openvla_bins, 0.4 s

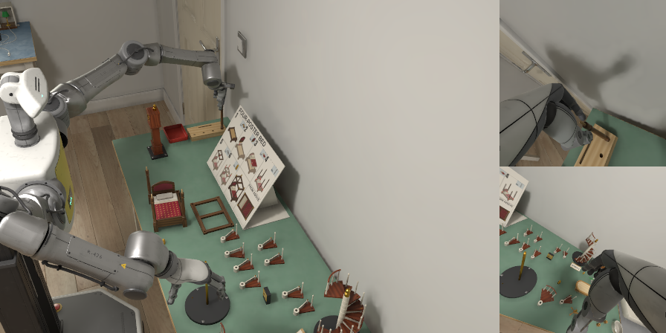R -140 320 1286, -3 77 63, 97 -14 21, 104, tips 9 -10 133, 25 112 135, 7 113 135, -11 113 131. L -125 -275 2262, -3 77 64, -17 62 -76, 12, tips 15 -30 135, 16 -71 135, 7 -47 80, -11 -43 71. Base. Camera 1376, 3 -77 -63

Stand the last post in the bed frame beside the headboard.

128 128 128 128 128 128 255 128 128 128 128 128 128 128 128 128 128 128 128 128 128 128 128 128 128 12 129 123 128 128 133 128 128 128 128 128 128 128 128 128 128
